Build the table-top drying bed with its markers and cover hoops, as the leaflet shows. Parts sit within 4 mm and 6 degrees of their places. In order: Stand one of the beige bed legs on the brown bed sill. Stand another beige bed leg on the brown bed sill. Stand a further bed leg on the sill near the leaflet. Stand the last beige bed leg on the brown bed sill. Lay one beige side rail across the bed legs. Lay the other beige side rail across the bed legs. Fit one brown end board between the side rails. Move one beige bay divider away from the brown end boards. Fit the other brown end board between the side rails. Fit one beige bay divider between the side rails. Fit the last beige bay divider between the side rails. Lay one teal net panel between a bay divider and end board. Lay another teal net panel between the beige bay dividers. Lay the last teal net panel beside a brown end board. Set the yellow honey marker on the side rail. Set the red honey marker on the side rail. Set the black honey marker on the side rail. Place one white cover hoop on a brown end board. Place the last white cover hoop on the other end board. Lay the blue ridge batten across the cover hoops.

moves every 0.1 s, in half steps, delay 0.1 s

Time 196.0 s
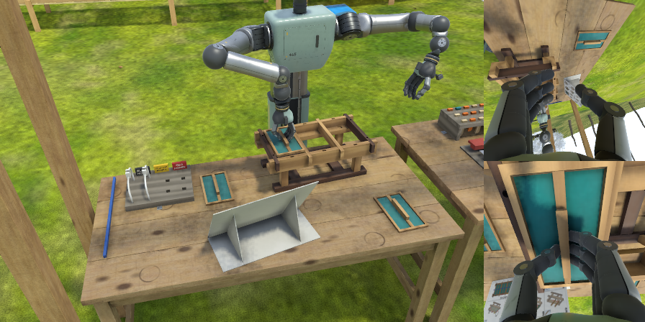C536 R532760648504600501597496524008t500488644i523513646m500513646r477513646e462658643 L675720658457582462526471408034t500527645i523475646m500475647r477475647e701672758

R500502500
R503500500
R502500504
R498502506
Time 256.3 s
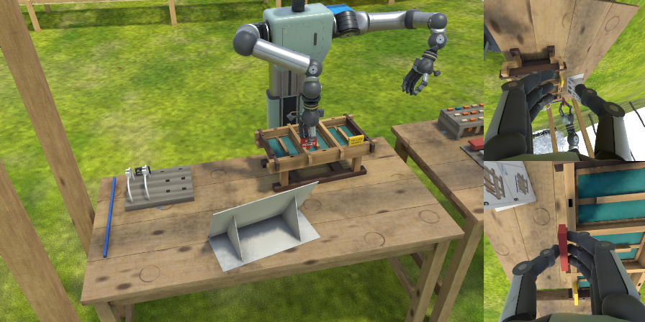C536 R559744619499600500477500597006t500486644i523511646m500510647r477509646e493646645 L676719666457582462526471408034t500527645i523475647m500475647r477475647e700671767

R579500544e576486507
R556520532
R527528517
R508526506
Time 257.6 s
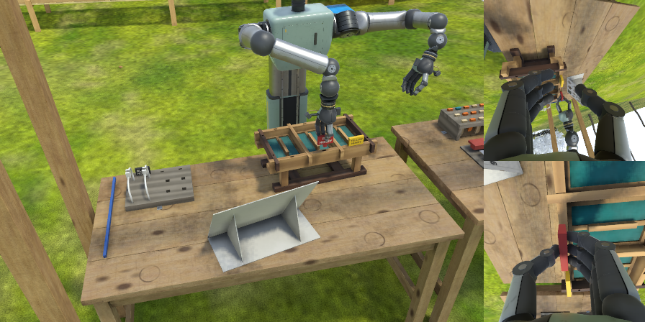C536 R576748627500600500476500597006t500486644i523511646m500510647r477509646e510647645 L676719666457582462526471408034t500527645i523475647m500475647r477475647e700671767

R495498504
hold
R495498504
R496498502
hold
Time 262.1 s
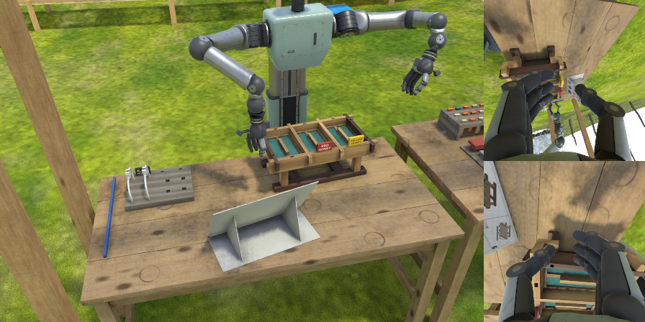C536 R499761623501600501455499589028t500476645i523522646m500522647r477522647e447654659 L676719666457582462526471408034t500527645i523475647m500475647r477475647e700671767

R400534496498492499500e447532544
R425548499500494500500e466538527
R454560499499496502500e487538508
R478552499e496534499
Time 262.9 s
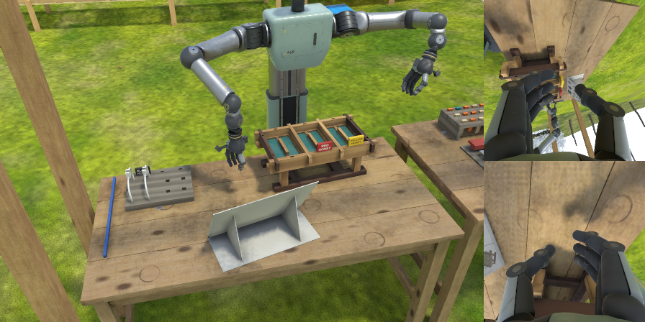C536 R479777622501600501450500587028t500476645i523522646m500522647r477522647e436667668 L676719666457582462526471408034t500527645i523475647m500475647r477475647e700671767

hold
hold
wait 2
R502500501
hold
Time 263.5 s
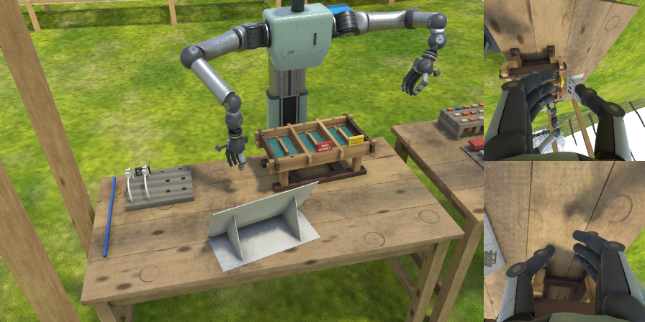C536 R479777622501600500450500587028t500476645i523522646m500522647r477522647e436667668 L676719666457582462526471408034t500527645i523475647m500475647r477475647e700671767

hold
hold
B501499497
B507494487
B516488472
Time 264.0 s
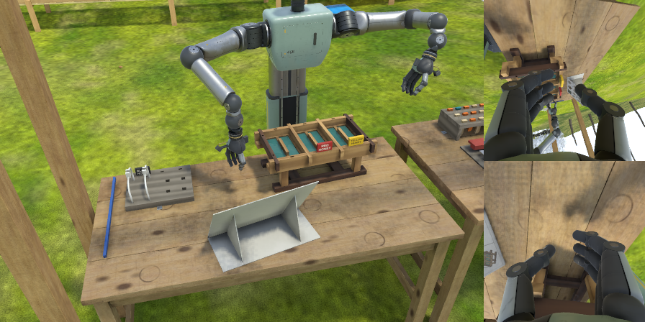C536 R479777622500600500450500587028t500476645i523522646m500522647r477522647e435667668 L675719666456582462526471408034t500527645i523475647m500475647r477475647e700671766

R495502497 B524480457
B530475445
B535470436
B537468430
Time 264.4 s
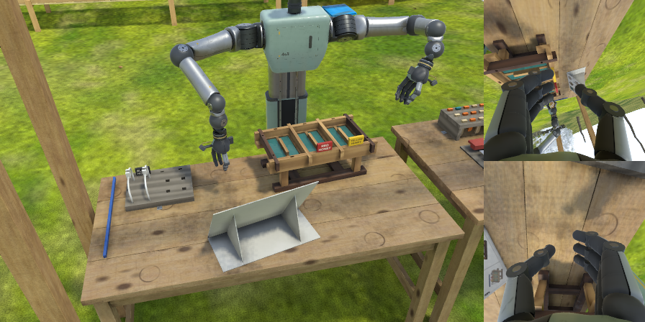C536 R458777621500600500461500592028t500476645i523522646m500522647r477522647e420667672 L658719642452582468515471405034t500527645i523475647m500475647r477475647e694671738

B537468431
B535469433
B531472440
B527476448
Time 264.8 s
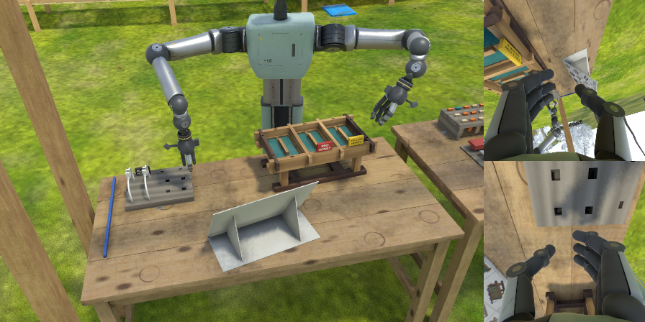C536 R420777625501600500481500598028t500476645i523522646m500522647r477522647e394667684 L620719604447582479495472404034t500527645i523475647m500475647r477475647e676671692

B521483461
B512491477
L509500504499500502500
hold
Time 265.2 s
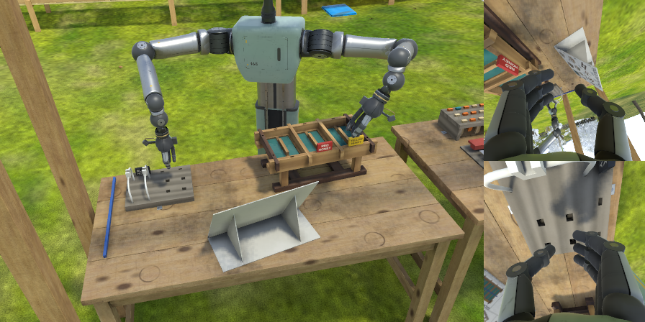C536 R398778632501600500493500600028t500476645i523522646m500522647r477522647e380667694 L594719587445582485483472406034t500527645i523475647m500475647r477475647e661672667

hold
hold
hold
hold
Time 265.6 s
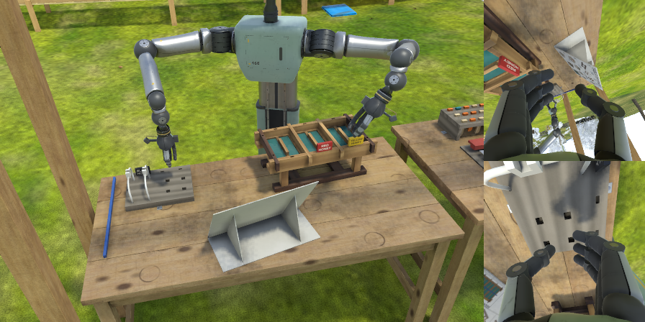C536 R400776633500600500493500600028t500476645i523522646m500522647r477522647e380667694 L597719588444581485484471406034t500527645i523475647m500475647r477475647e661672667

hold
hold
hold
hold
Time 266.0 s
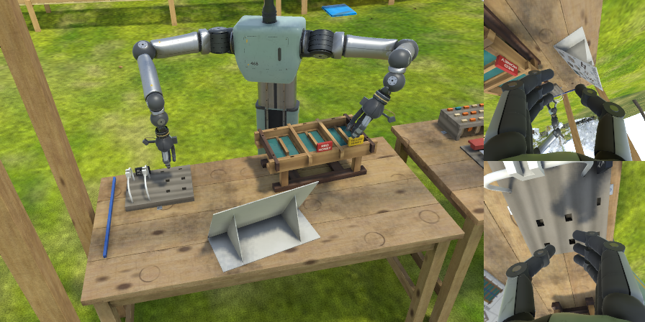C536 R399777632501600500493500600028t500476645i523522646m500522647r477522647e380667693 L595719587444582485483471406034t500527645i523475647m500475647r477475647e661671667

R484498508
R463498518500498500500
R439496531500494500500
R422492541497494500500
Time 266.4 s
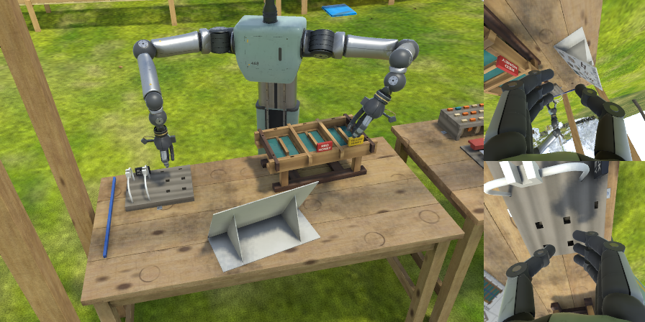C536 R395776634501600500492500600028t500476645i523522646m500522647r477522647e379667696 L596719587444582485483471406034t500527645i523475647m500475647r477475647e661671667

R405492551497494500500
R397492552499492502500
R402498548499492502500
R411508543499492502500
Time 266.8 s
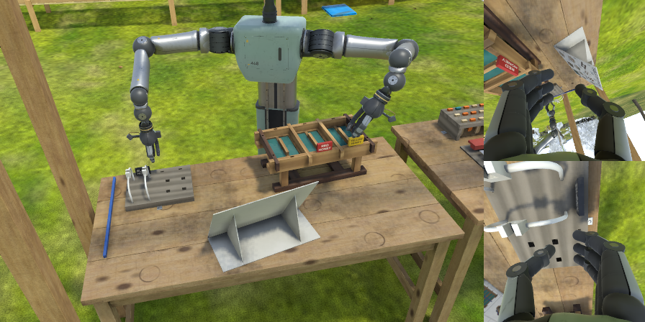C536 R376775644500600499487501599028t500476645i523522646m500522647r477522647e377667709 L595719587444582485483471406034t500527645i523475647m500475647r477475647e661672667

R436528531
R462546520
R484544508499498502500
R497530505
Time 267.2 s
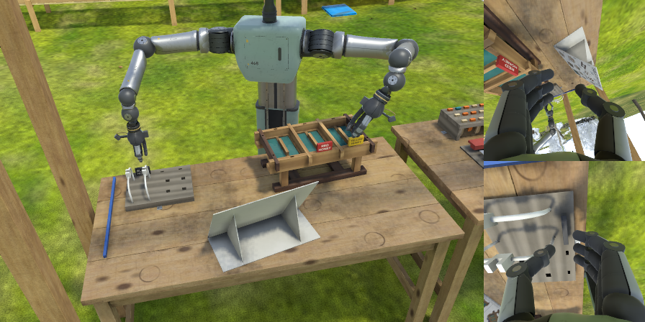C536 R361781651500600499483501599028t500476645i523522646m500522647r477522647e376670713 L595719587444582485483471406034t500527645i523475647m500475647r477475647e661671667

R500512503
hold
R502498501
hold
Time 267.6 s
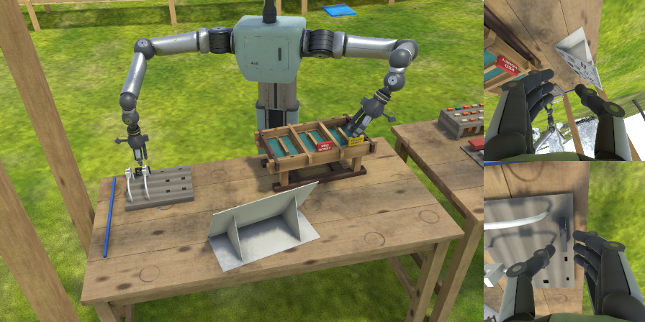C536 R360785651499600499482501598028t500476645i523522646m500522647r477522647e376671712 L595719587444582485483471406034t500527645i523475647m500475647r477475647e661671667

hold
R500516500
R498534499503500500500
R498544499
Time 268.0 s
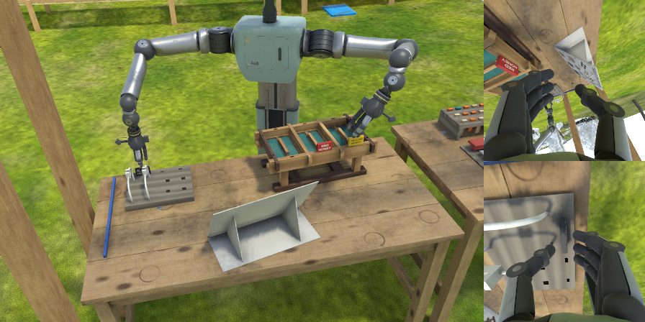C536 R360788651499600499482501598028t500476645i523522646m500522647r477522647e377671711 L595719587444582485483471406034t500527645i523475647m500475647r477475647e661671667

R500546500t500503500i500499500m500497500r500498500
R500538503t500506500i500495500m500494500r500494500
R500526503
R500512503t500506500i500495500m500494500r500494500
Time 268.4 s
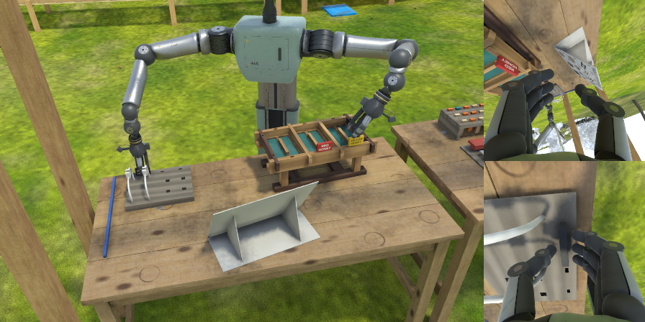C536 R360797650500600500482500598022t500479645i523520646m500519647r477519647e378675705 L595719587444582485483471406034t500527645i523475647m500475647r477475647e661671667

Rt500506500i500495500m500494500r500494500
Rt500506500i500495500m500494500r500494500
Rt500506500i500495500m500494500r500494500
Rt500503499i500495500m500494499r500494499
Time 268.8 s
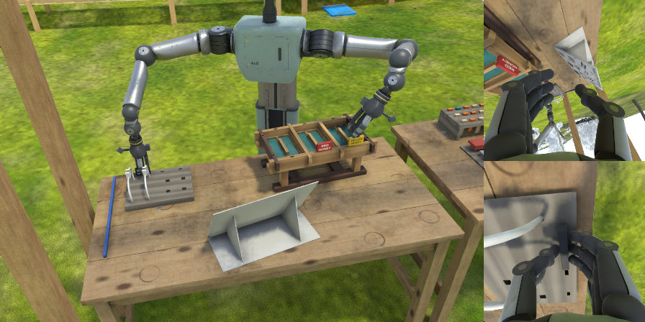C536 R360798651499600500483500598010t500485645i523514647m500513647r477513647e378676704 L595719587444582485483471406034t500527645i523475647m500475647r477475647e661671667

Rt500501499i500495500m500499499r500499499
Rt500508497i500497499m500495498r500496499
Rt500521490i500493496m500490495r500491496
Rt500530483i500488494m500484493r500485493
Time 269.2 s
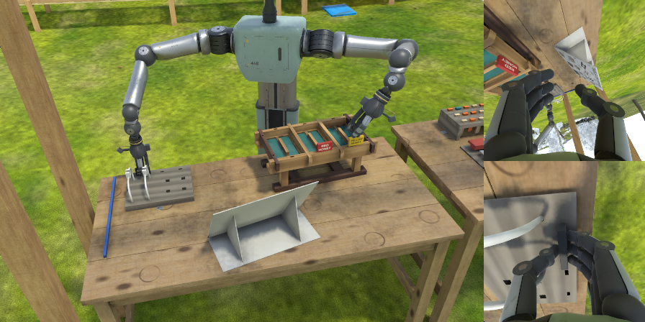C536 R360798651499600500483500598008t500485645i523511647m500511647r477511647e378676705 L595719587444582485483471406034t500527645i523475647m500475647r477475647e661671667

Rt500531481i500485493m500482492r500483492
Rt500530482
Rt500529483
R500496500
R500484500
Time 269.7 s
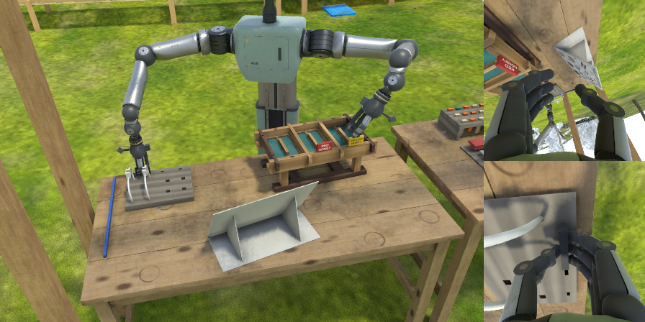C536 R360798651499600500483500598006t500488644i523512646m500511647r477510647e378676704 L595719587444582485483471406034t500527645i523475647m500475647r477475647e661671667

R502468501
R502456501
R502446501
R503432502
